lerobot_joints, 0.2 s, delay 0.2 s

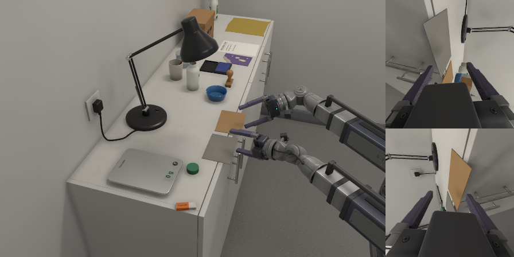R joints 42 51 51 71 -71 15, 622 -399 884, 84 45 -31, -34 -2 -94, 80. L joints -40 34 49 -39 -23 140, 622 -241 884, 86 -40 -31, 34 0 94, 80. Torso joints 469. Camera 478 756 1725, 24 -75 -62, -95 -30 0
{"right_j1.pos": 41.9, "right_j2.pos": 50.8, "right_j3.pos": 50.8, "right_j4.pos": 70.9, "right_j5.pos": -71.3, "right_j6.pos": 14.7, "right_grip.pos": 100, "left_j1.pos": -40.5, "left_j2.pos": 34.2, "left_j3.pos": 48.8, "left_j4.pos": -38.9, "left_j5.pos": -23.5, "left_j6.pos": 139.7, "left_grip.pos": 100, "t1.pos": 468.8}

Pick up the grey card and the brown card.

{"right_j1.pos": 40.6, "right_j2.pos": 56.5, "right_j3.pos": 56.5, "right_j4.pos": 70.8, "right_j5.pos": -69.6, "right_j6.pos": 15.3, "right_grip.pos": 100, "left_j1.pos": -39.1, "left_j2.pos": 40.9, "left_j3.pos": 55.5, "left_j4.pos": -36.4, "left_j5.pos": -22.6, "left_j6.pos": 137.1, "left_grip.pos": 100, "t1.pos": 468.8}
